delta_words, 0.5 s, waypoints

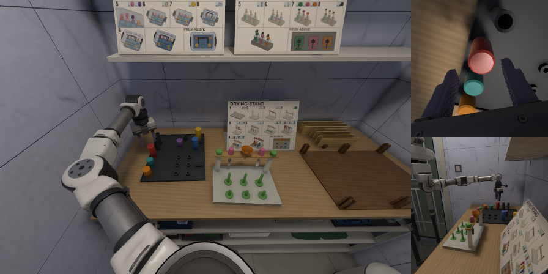R -309 506 567, -1 100 0, 86 1 50, 53. Base. Camera 636, 0 65 76, 100 0 0

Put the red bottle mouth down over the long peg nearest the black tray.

R right 3 down 52 away 1 tipaway 0
